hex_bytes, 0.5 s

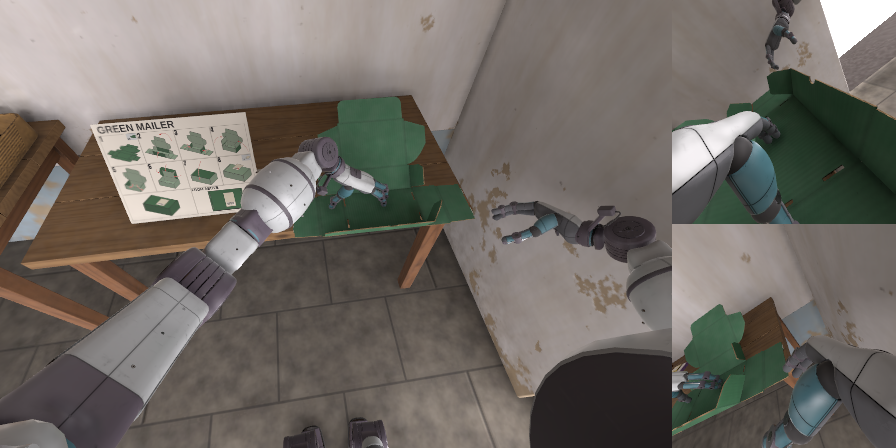R 481 663 460, -86 51 5, 21 26 94, 100, tips 22 -2 153, 30 118 155, 6 119 154. L 74 731 594, 2 100 7, -100 2 -9, 119, tips 21 28 144, 30 -142 145, 6 -142 147. Base. Camera 743, 0 82 57, 100 0 0

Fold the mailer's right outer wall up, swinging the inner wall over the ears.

5BD84EA817FD7FC7F82898008008008008008008008008008008008008008008000007F57EE8018008008007F67EF7F8800800800
